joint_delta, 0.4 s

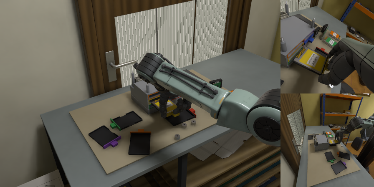R joints -32 23 77 -38 -102 105, 613 174 85, 14 4 -99, 22 -98 -1, 45, tips 19 13 149, 19 101 150, 6 52 138, -14 49 71. Torso joints 828. Base. Camera -113 491 654, 82 -22 -53, -29 -95 -6

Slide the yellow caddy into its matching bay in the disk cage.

R500502496498505505485t503537493i504465494m500502502r500500500 B500500500
